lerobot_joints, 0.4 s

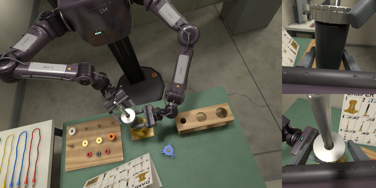R joints 107 32 -118 117 -41 -35 -38, 544 -24 1016, 68 27 -68, 38 -93 1, 88. L joints 64 30 -102 63 4 59 -119, 548 -24 929, -10 -99 -10, -100 10 0, 60. Torso joints 764. Base. Camera 816 132 1745, -44 -8 -89, 25 95 -21
{"right_j1.pos": 107.4, "right_j2.pos": 32.4, "right_j3.pos": -117.5, "right_j4.pos": 117.4, "right_j5.pos": -41.1, "right_j6.pos": -35.5, "right_j7.pos": -37.5, "right_grip.pos": 80, "left_j1.pos": 64.0, "left_j2.pos": 29.8, "left_j3.pos": -101.8, "left_j4.pos": 62.9, "left_j5.pos": 4.3, "left_j6.pos": 58.9, "left_j7.pos": -119.1, "left_grip.pos": 54, "t1.pos": 763.8, "forward.pos": 0.0, "left.pos": 0.0, "turn_left.pos": 0.0}

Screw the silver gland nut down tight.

{"right_j1.pos": 103.1, "right_j2.pos": 45.9, "right_j3.pos": -117.3, "right_j4.pos": 107.0, "right_j5.pos": -22.6, "right_j6.pos": 6.7, "right_j7.pos": -91.6, "right_grip.pos": 80, "left_j1.pos": 63.9, "left_j2.pos": 29.7, "left_j3.pos": -101.7, "left_j4.pos": 62.8, "left_j5.pos": 4.4, "left_j6.pos": 58.8, "left_j7.pos": -118.9, "left_grip.pos": 45, "t1.pos": 763.7, "forward.pos": 0.0, "left.pos": 0.1, "turn_left.pos": 0.0}
